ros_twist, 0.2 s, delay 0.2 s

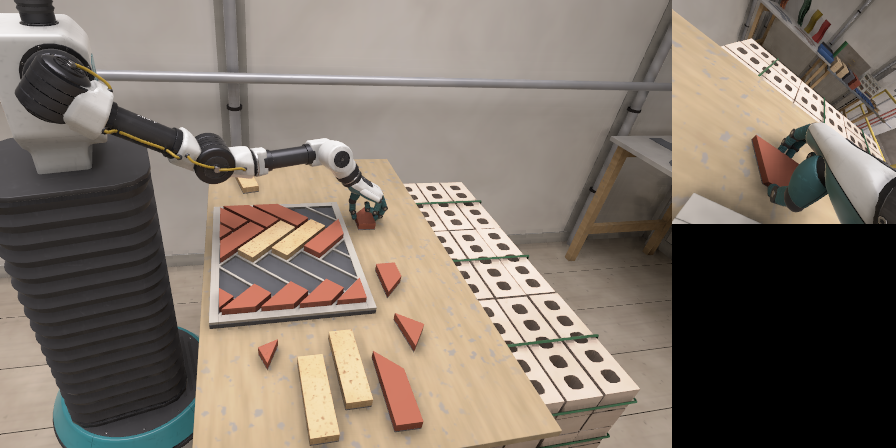R 699 -206 922, 0 0 -100, 97 -24 0, 44, tips 15 17 124, 24 75 125, 6 76 125, -10 41 63, -21 39 58. Base. Camera 146 -1126 1616, 37 74 -57, 91 -40 8

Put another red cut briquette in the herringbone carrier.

twist: {linear: {x: -0.002, y: 0.000, z: 0.070}, angular: {x: 0.00, y: 0.00, z: 0.00}}
gripper: {position: 0.029}
thumb: {thumb_x: 0.000, thumb_y: 0.000, thumb_z: 0.000}
index: {index_x: 0.000, index_y: 0.000, index_z: 0.000}
middle: {middle_x: 0.000, middle_y: 0.000, middle_z: 0.000}
ring: {ring_x: 0.000, ring_y: 0.000, ring_z: -0.013}
little: {little_x: 0.000, little_y: 0.000, little_z: 0.000}
cmd_vel: {linear: {x: 0.000, y: 0.000}, angular: {z: 0.00}}
